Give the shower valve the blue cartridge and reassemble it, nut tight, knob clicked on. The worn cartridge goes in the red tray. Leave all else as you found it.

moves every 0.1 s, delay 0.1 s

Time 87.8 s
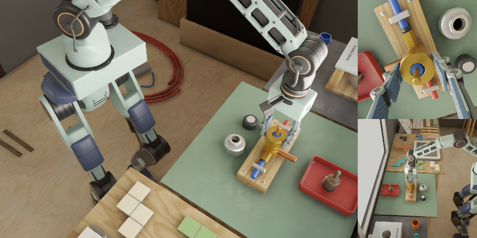C551 R567683387500600500429500571054e502576432

R500501500500550500500
R500501500500554501500
R500501500500555501500
R500501500500555501500e508508513
R500501500500555501500
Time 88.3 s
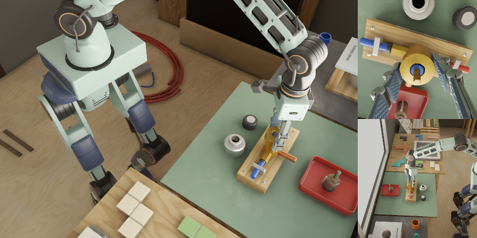C551 R567683387500600500516500599054e505578438

R500501500500555501500
R501501500500555500500e508510512
R501501500501555500500
R501501500501555500500
R501501500500554500500e508511511
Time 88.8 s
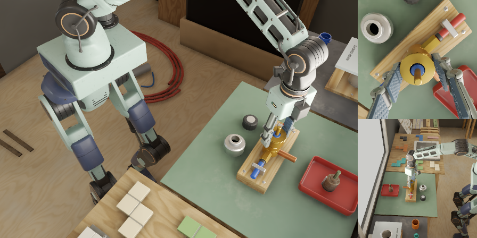C551 R567683387500600500593500536054e508582445

R501501500500555500500
R501501500500555500500
R501501499500555500500
R501501499501554500500e507513508
R501501499501554501500
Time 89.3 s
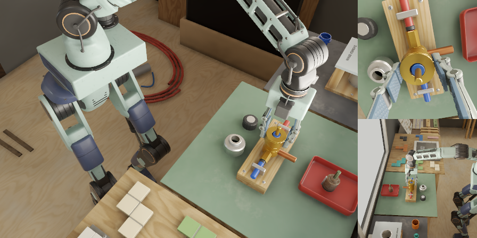C551 R567684387500600500578499438054e512587451

R501501500500555501500
R501501500500556501500
R501500499501555501500e505513506
R501500499501555501500
R501500499501555500500
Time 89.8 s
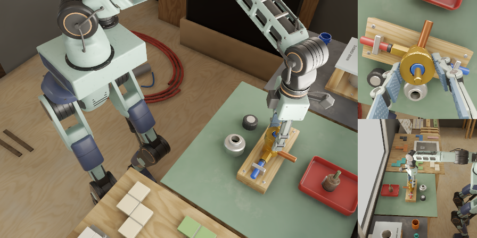C551 R567684387500600500487500401054e515593455

R501500499501546500500
R501500499500525500500
R501500499500508500500
hold
hold
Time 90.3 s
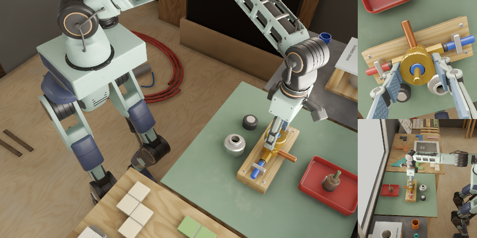C551 R567684387500600500437500422054e516597457

R501500499500499500512
hold
hold
hold
R499500500500491500500e500501500
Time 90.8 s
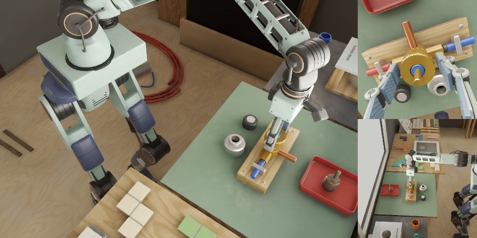C551 R567684386500600500438500422066e516597456

R500500500500471500500
R500500501500454500500
R500500500500448499500e497490495
R499500500500447500500
R500500500500447500500
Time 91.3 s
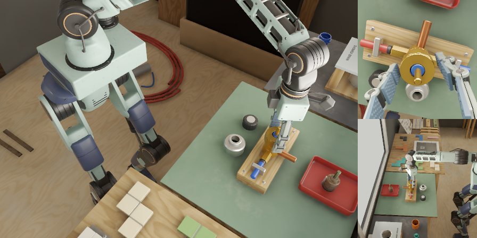C551 R567684386500600500503500400066e515594455

R500500500500447500500
R500500500500447500500e496491493
R500500500500447500500
R500500500500446499500
R499499500500447500500e495491492
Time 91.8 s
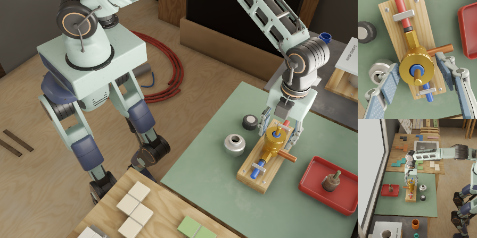C551 R567684387500600500586500450066e512588451

R499499500500447500500
R501500500500447500500
R500500499500447500500e495492490
R500500500500447500500
R500500500500447500500
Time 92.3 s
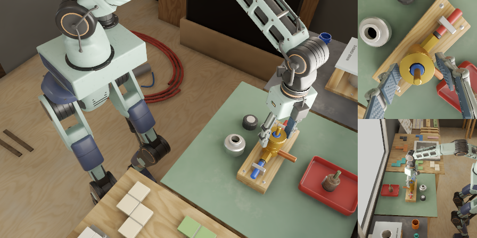C551 R567684386500600500589500546066e509583446

R499500500500447500500e494493490
R500500500500447500500
R500500501500447500500
R500499500501446500500
R500500499501452500500e495496490
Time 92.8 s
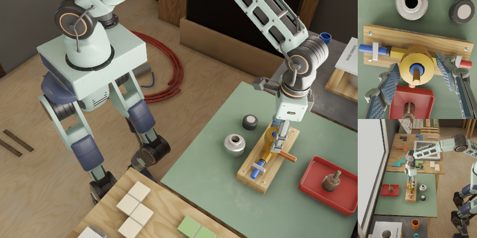C551 R567684387500600500508500600066e505579440

R500500499500466499500
R500500501500480500500
R500500500500491500500
hold
R500500500
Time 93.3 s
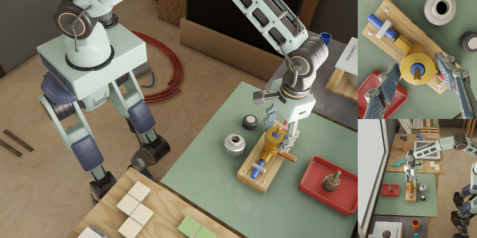C551 R567684386500600500462500593066e504577436

R499499500500501500460
R500500500500501500460
R500500500500500500460
R500500500500500500460
R500500500500500500490
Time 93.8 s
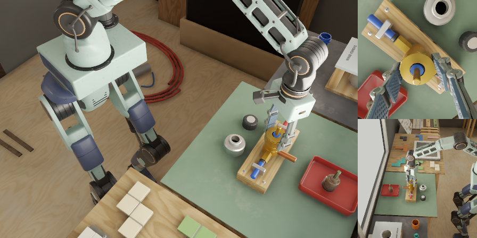C551 R567684387500600500463500593055e504577436

R500500500500500500490
R500500500500503500490
R500501500500510500500
R500501500500522500500
R500502500500537500500
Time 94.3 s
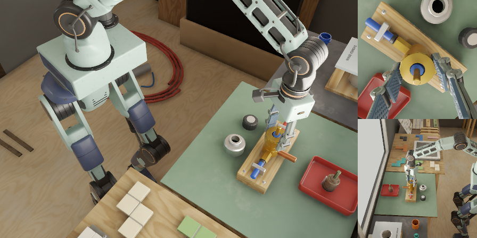C551 R567684387500600500473500596054e504577436

R500502500500549500500
R500501500500553501500e508509514
R500501500500553501500
R500501500500554501500
R500501500500554501500
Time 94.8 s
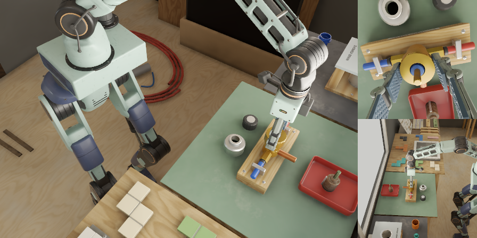C551 R567684386500600500561500579054e507580442

R500501500500553501500e508511512
R500501500500553501500
R500501500500554501500
R501501500500553501500
R501501500500553501500e507513510
